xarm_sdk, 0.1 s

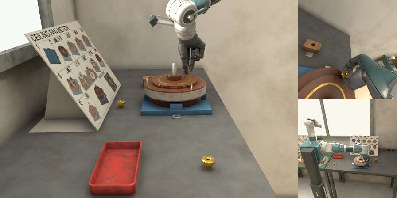R 381 -483 98, 0 0 -100, -39 -92 -1, 16, tips 13 30 124, 23 61 125, 7 60 125, -10 41 56, -22 41 51. Base. Camera 457 462 332, 6 -94 -34, -100 -5 -4
arm.set_servo_cartesian([380.5, -483.4, 98.0, -179.7, 0.0, -22.8])
arm.set_gripper_position(140)
arm.move_thumb(13.1, 29.7, 123.8)
arm.move_index(23.3, 61.5, 124.6)
arm.move_middle(7.1, 59.6, 124.7)
arm.move_ring(-10.3, 41.5, 56.3)
arm.move_little(-21.7, 41.0, 51.2)
base.move(0.0, 0.0, 0.0)

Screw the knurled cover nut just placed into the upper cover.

arm.set_servo_cartesian([380.5, -484.4, 98.3, -179.7, 0.0, -28.8])
arm.set_gripper_position(0)
arm.move_thumb(20.8, 54.7, 114.7)
arm.move_index(21.6, 50.9, 120.8)
arm.move_middle(5.9, 48.9, 119.8)
arm.move_ring(-10.4, 42.6, 55.7)
arm.move_little(-21.6, 42.0, 51.2)
